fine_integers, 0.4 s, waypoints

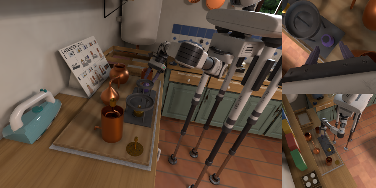R 555 -194 96, 48 15 -86, 29 -96 -1, 62. Base. Camera 1006 590 524, -39 -76 -52, -91 39 11
55454,-19352,9556,-29237,-4261,-7956,6179,0,0,0

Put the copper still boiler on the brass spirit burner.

57641,-23688,14957,-30243,-305,-8623,6179,1,27,1
